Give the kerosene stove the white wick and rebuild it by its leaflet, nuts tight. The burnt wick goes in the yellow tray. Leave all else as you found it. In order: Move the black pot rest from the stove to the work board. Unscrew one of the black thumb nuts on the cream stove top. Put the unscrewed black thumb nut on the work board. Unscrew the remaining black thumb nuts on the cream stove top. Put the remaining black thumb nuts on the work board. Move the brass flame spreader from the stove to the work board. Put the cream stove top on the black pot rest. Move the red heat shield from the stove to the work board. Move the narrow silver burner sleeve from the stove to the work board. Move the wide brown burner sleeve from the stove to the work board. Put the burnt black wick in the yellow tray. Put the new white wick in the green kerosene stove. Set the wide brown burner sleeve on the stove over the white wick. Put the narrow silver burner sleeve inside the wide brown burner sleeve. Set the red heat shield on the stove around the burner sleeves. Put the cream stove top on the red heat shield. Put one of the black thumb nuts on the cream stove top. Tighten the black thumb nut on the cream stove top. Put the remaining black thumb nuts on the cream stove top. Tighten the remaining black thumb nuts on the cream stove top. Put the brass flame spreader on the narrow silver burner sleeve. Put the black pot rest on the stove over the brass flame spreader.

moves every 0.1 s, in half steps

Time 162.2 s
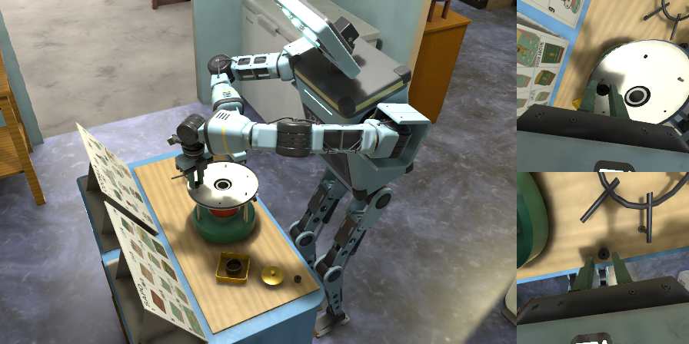C540 R483802604499600500455500589033e469731679 L456759538500600500573500568022e529694515

L500514500499474498500
L501518502499476498500
L500520500500484500500
L500518500
L500512500
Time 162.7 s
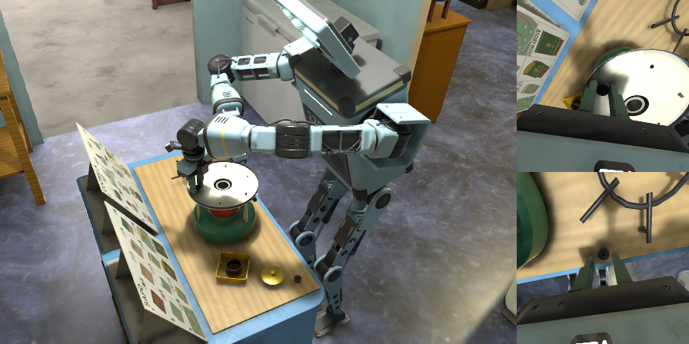C540 R483802604499600500455500589033e469731679 L456764539500600500560500580022e528696515

L500506500
hold
hold
L500504500500542500500
L500504500500586500500
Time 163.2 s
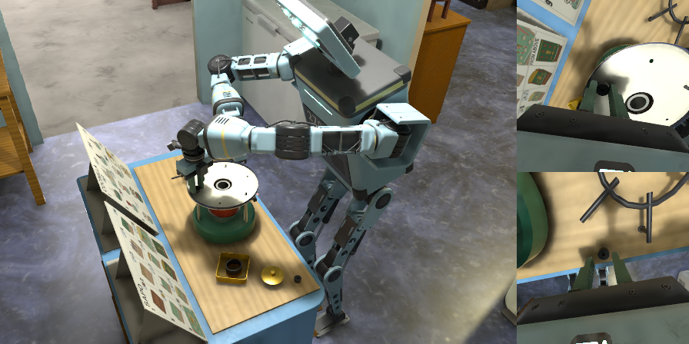C540 R483802604499600500455500589033e469731679 L456764539500600500570500572022e528696515

L500504500500602500500
L500504500500604500500
L500504500500604500500
L499504498500604500500
L499504498500604500500
